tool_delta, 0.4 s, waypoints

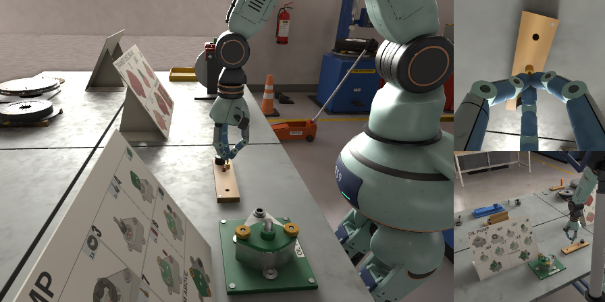R 12 353 696, -1 100 0, -98 -1 20, 0, tips 0 -7 146, 7 4 147, -8 4 147. Base. Camera 456, 1 45 90, 100 -2 0

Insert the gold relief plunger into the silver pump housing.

R620429462501500497500t500509496i489493493m511494493 B500500500
